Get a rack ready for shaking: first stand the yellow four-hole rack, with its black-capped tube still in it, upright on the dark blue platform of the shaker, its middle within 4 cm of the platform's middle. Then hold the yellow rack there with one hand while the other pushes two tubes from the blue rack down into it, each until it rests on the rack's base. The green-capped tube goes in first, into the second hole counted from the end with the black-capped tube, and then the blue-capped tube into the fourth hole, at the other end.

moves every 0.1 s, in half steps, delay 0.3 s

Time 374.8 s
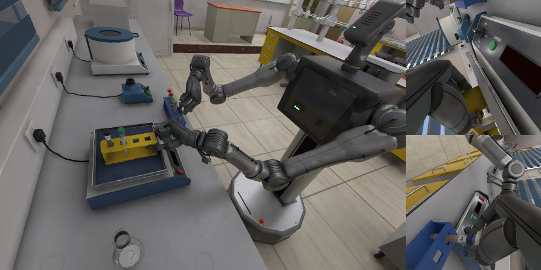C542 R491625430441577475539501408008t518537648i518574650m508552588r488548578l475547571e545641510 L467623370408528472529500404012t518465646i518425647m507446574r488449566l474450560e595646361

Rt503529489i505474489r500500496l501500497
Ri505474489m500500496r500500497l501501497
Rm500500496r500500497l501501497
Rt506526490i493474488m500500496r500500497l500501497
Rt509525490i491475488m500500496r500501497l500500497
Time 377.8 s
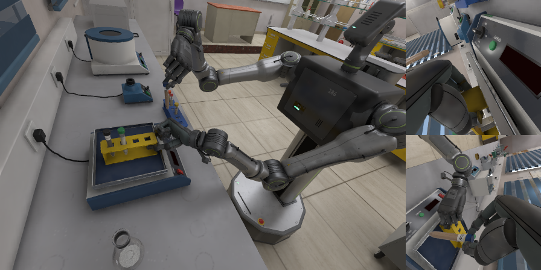C542 R476579404443577473542500409005t522539647i522571649m508553574r488551567l474550560e523602476 L467623370408528472529500404012t518465646i518425647m507446574r488449566l474450560e595646362

R479502393
R503514407
R519524424
R521536449t502527490i502473488
R515542470
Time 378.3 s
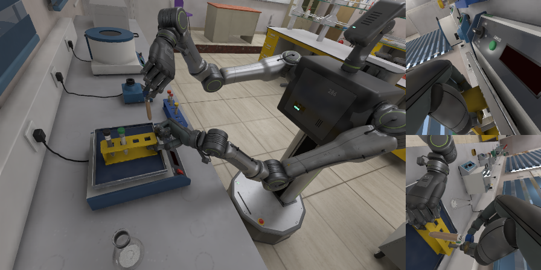C542 R464578380443578472544500410005t522539647i522571649m508553574r488551567l474550560e525591455 L467623370408528472529500404012t518465646i518425647m507446574r488449566l474450560e595647362

R508532487
hold
R504502501
Rt500527489i505474489
hold
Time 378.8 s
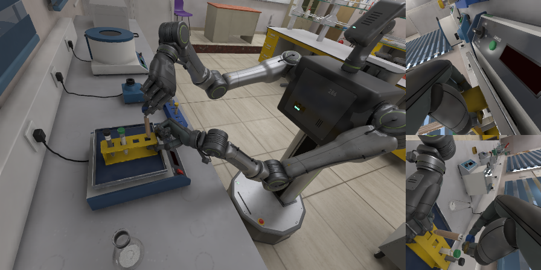C542 R467585369442577472544501410005t522539648i519571649m508553574r488551567l474550560e529595447 L467623369408528472529500404012t518465646i518425647m507446574r488449566l474450560e595647362

hold
R502500500506500503500t503527490i500472488
R504500499509500506500
R504500499513500508500
R504500499513500508500
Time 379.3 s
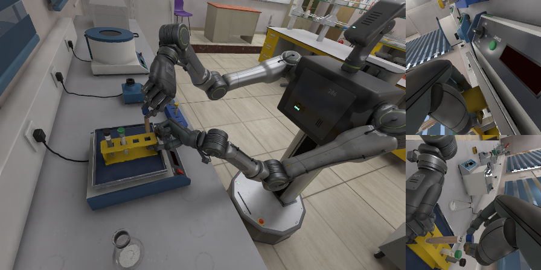C542 R467585369442577472544501410004t518540647i525571649m508553574r488551567l474550560e529596447 L467623370408528472529500404012t518465646i518425647m507446574r488449566l474450560e595647362

Rt505527489i505473488
hold
hold
hold
hold
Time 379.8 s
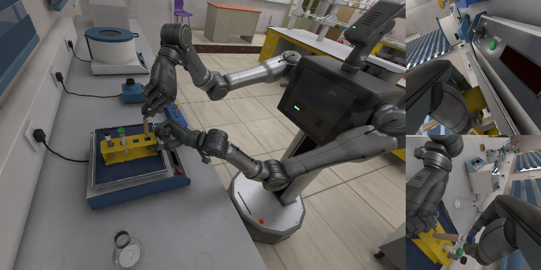C542 R467586369439576478544509411005t520539647i520571649m508553574r488551567l474550560e530595445 L467623369408528472529500404012t518465646i518425647m507446574r488449566l474450560e595647362

R504496499498500500500
R504496499496500499500
R502498498492500499500
R502498498490500498500
R502498498488500498500
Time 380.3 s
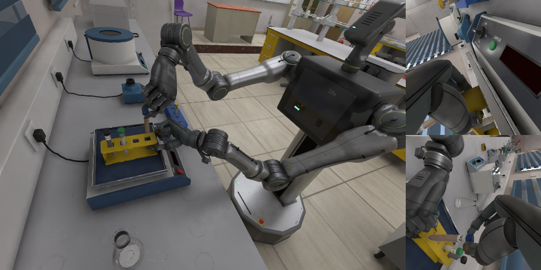C542 R467586369439576478544510411005t520540647i523571649m508553574r488551567l474550560e530595444 L467623370408528472529500404012t518465646i518425647m507446574r488449566l474450560e595647362

R502498498488500498500
R502498500490500498500
R502498500492498499500
R504498499492498499500
R504498499494500499500
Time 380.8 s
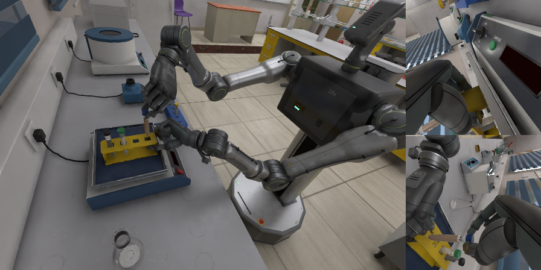C542 R467586368440575473544503410005t520540647i523571649m508553574r488551567l474550560e529597446 L467623370408528472529500404012t518465646i518425647m507446574r488449566l474450560e595647362

Rt505526490i501472487
R502498498498500500500
hold
Rt501527490i505474489
hold
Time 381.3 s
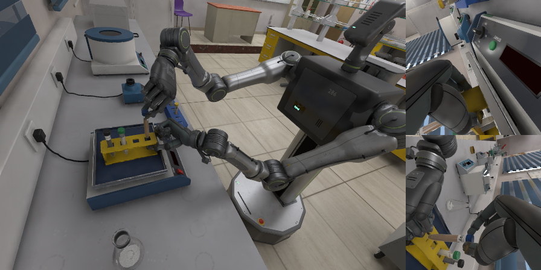C542 R467586368441574469544498410005t521539647i521571649m508553574r488551567l474550560e529599448 L467623370408528472529500404012t518465646i518425647m507446574r488449566l474450560e595647362

hold
Rt498522492i501478491
Rt498518494i500481493
Rt499516495i501484494
Rt499514496i502486495
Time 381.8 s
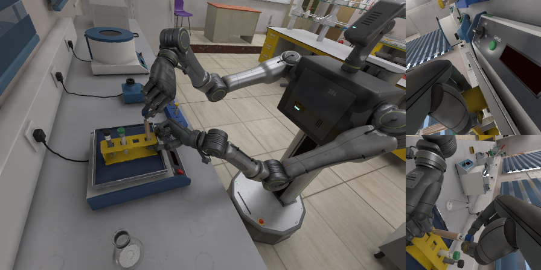C542 R467586367441574468544497410005t524539648i522571649m508553574r488551567l474550560e529599448 L467623370408528472529500404012t518465646i518425647m507446574r488449566l474450560e595647362

Rt499513497i502487496
Rt499512496i502488496
Rt499512497i502489497
Rt499511497
Ri501489497
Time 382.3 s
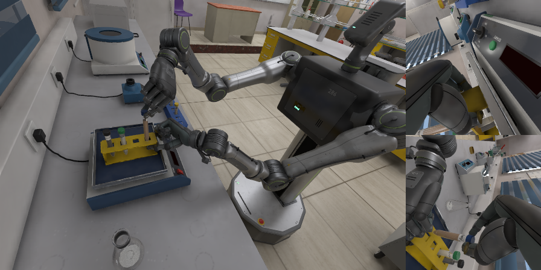C542 R467586367441574468544497410006t522538648i519571649m508553574r488551567l474550560e529599448 L467623370408528472529500404012t518465646i518425647m507446574r488449566l474450560e595647362

Rt500510497i501489496
R504498503502500500500
R506498503504500503500t500510497
R505498505506500503500i502490497
R505498505506500503500
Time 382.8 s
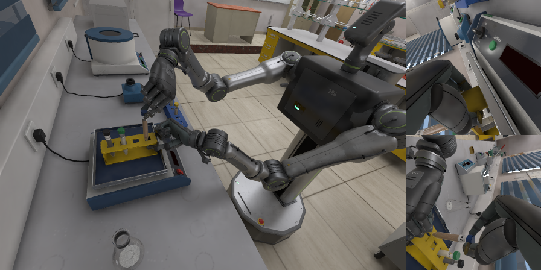C542 R467586367441574468544497410006t520538648i518572649m508553574r488551567l474550560e529599448 L467623370408528472529500404012t518465646i518425647m507446574r488449566l474450560e595647362

R503498505508500503500
R503498505
hold
R504498503504500501500
hold
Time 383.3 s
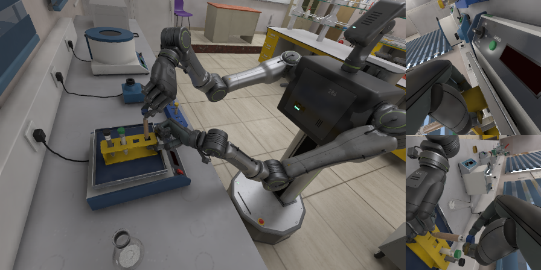C542 R467586369440574471544501410007t520538648i519572649m508553574r488551567l474550560e529599448 L467623370408528472529500404012t518465646i518425647m507446574r488449566l474450560e595647362

hold
hold
R505500497t499510497i501490497
R507502495
R507508495
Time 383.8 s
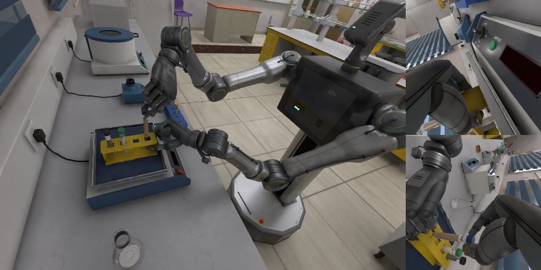C542 R467586369439575473544504410007t520538648i519572649m508553574r488551567l474550560e529598447 L467623370408528472529500404012t518465646i518425647m507446574r488449566l474450560e595647362

R505512497
R502514498 Lt503478493i504521493
R502514500
hold
hold
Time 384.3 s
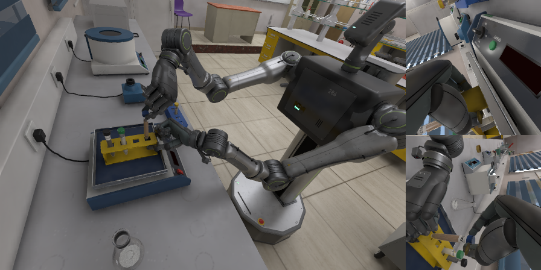C542 R467588368439575473544504410007t519538648i519572649m508553574r488551567l474550560e530599447 L467623370408528472529500404012t518465646i518425647m507446574r488449566l474450560e595647362

hold
R500498502
R500488502
R504486503
R508488501
hold
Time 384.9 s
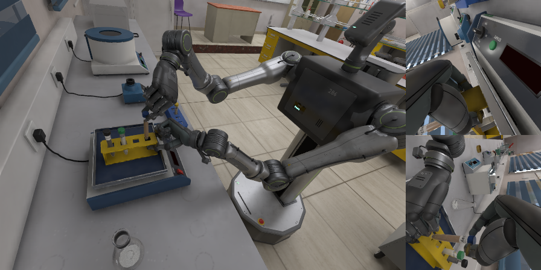C542 R468588368439574473544504410006t517538648i519572649m508553574r488551567l474550560e530600447 L467623369408527472529500404011t519464646i520424647m507446574r488449566l474450560e595646361

hold
hold
hold
R506498499
R507498497
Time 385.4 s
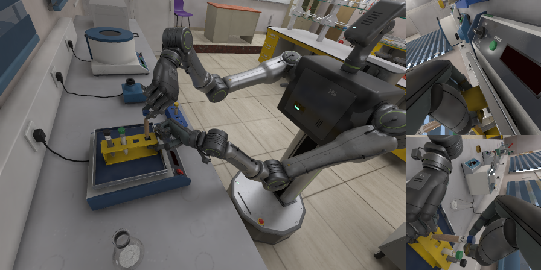C542 R468587368439575473544504410007t518538648i519572649m508553574r488551567l474550560e530599447 L467623370408528472529500404011t519464645i520424647m507446574r488449566l474450560e595646362

R507500497
R504502499
R504506501
R504510501
R504512501
R504512499
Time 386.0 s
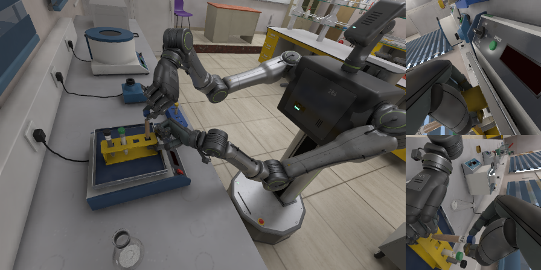C542 R469587368439575473544504410007t518538648i519572649m508553574r488551567l474550560e530600446 L467623370408528472529500404011t519464645i520424647m507446574r488449566l474450560e595646362

hold
hold
hold
R502510500t502510497
R502524502
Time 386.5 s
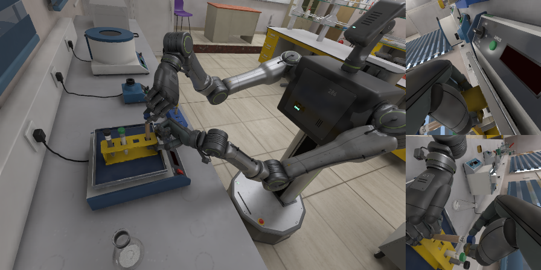C542 R469590368439575473544504410007t518538648i519572649m508553574r488551567l474550560e531602446 L467623370408528472529500404011t519464645i520424647m507446574r488449566l474450560e595646362

R500534502
R500536502
R500532502
R502526502
R502520502
R502518500
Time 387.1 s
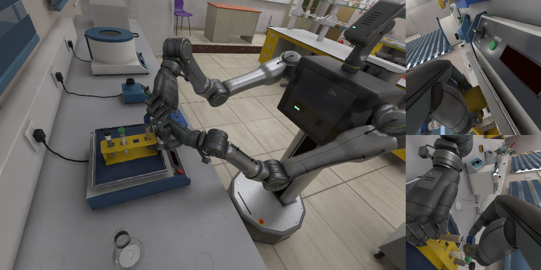C542 R468595368439575473544504410007t519538648i519572649m508553574r488551567l474550560e532606447 L467623370408528472529500404011t519464645i520424647m507446574r488449566l474450560e595646362

R502516500
R502516500
R502514502
R502514502
hold
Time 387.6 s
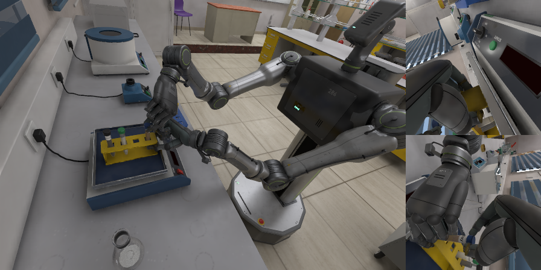C542 R468600368439575473544504410007t519538648i519572649m508553574r488551567l474550560e533610447 L467623370408528472529500404011t519464645i520424647m507446574r488449566l474450560e595646362

hold
hold
R502504500500500500500t503507499i501493498 Lt501485496i501517495
R502498500t501502499i500498499 Lt500495499i500506499
Rt501500500i500501500 Lt501500500i501500500
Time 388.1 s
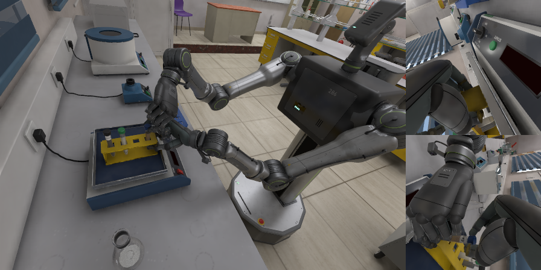C542 R468602369439574473544504410006t517538647i519572649m508553574r488551567l474550560e533611448 L467623370408527472529500404011t519464645i520424647m507446574r488449566l474450560e595646361

R502498500t500499500 Lt501500500i501500500
Ri500501500
R504494501t500499500 Lt500500499i500501500
R508476501t500497500i499503500 Lt500502500i500499500
R512454504t501493500i500507500m500498503r500499502l501498502 Lt499508501i500492500m500502504r500502503l501502502
R516430511t501490500i500510500m500499505r500499505l500499504 Lt499516502i499485501m500500506r500501504l500501504
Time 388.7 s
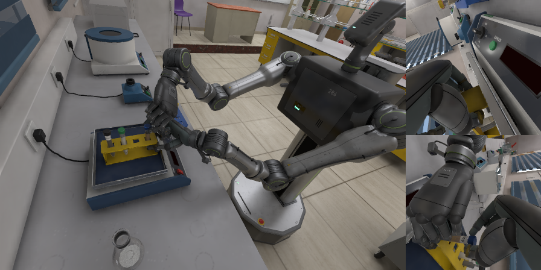C542 R468602369439574473544504410009t517536648i518574649m508553574r488551567l474550560e533611448 L467623370408528472529500404015t519466646i519421648m507446574r488449566l474450560e595646362

R520420524t501493500i500509500m500499509r500499504l501497505 Lt499517502i499484501m500501512r500503505l501502507
R528422551m499500510r500498507l501499506 Lt500511501m500501509r500502506
R535434581l500500504 L506498501m500501506r500500505l500500504
R539444606m500500503r500499506l500500504 L521496508m500500502r500499504l500500502
R542450616500500500500m500500502r500500503 L538492516r500500502l500500502
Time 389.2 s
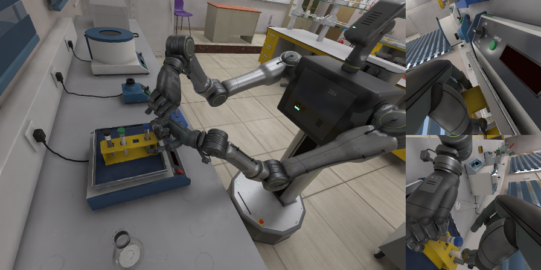C542 R471591371439574473544504410024t518527648i518585649m508551582r488549571l474547565e531606448 L467623369408528472529500404040t518484648i518405649m507448584r488451572l474452566e595646362

R541454618 L555488523m500500501r500500502
R540456614l501500501 L567484525r500500502
R537464597 L577476513501500494500r500501502l501501501
R530472576 L586464496504500488500
R519484546 L590450472505500483500
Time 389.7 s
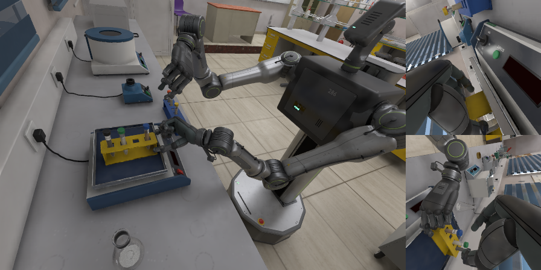C542 R479579394438573472544504410025t518526648i518586649m507551588r488548578l474547570e526604464 L474622372408527472529500404043t518486648i518403649m507448588r488451577l474453570e597649365

R509490520 L593444455506500477500
L590440446506500475500
L584442445506500475500
L572448455506500479500
L559458465505498483500
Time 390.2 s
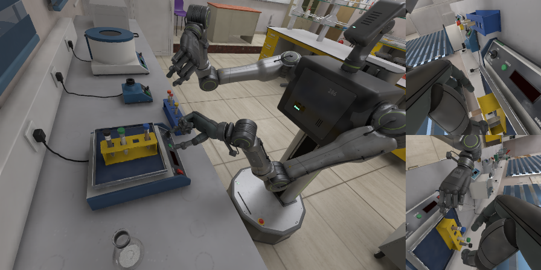C542 R483574407438574472544504410025t518526648i518586649m507551588r488548578l475547571e523602478 L492613369411537474528500404043t518486648i518403649m507448588r488452579l475454571e600652364

L536472478504498488500
hold
L507494495
hold
hold
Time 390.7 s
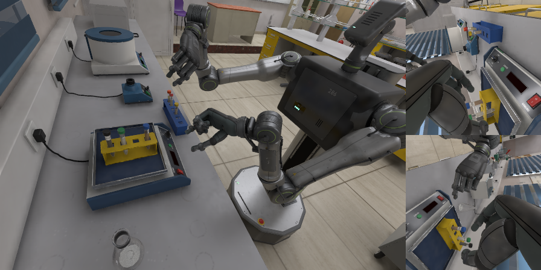C542 R483574407439574473544504410025t518526648i518586649m507551588r488548578l475547571e523602478 L505605361417549475529500404043t518486648i518403649m507448588r488452579l475454571e596646348

hold
hold
hold
hold
hold
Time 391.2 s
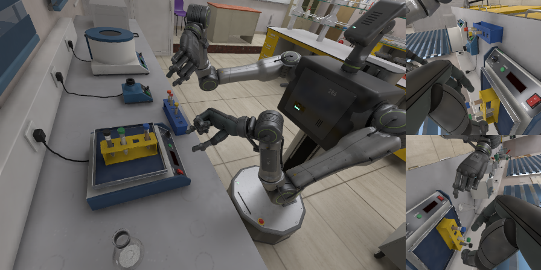C542 R483574407439574473544504410025t518526648i518586649m507551588r488548578l475547571e523602478 L505605361417550475529500404043t518486648i518403649m507448588r488452579l475454571e596646347

hold
hold
hold
hold
hold
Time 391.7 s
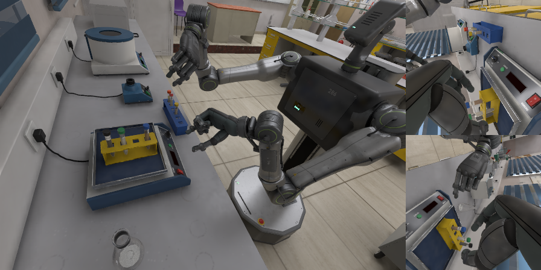C542 R483574407439574473544504410025t518526648i518586649m507551588r488548578l475547571e523602478 L505605361417550475529500404043t518486648i518403649m507448588r488452579l475454571e596646347

done
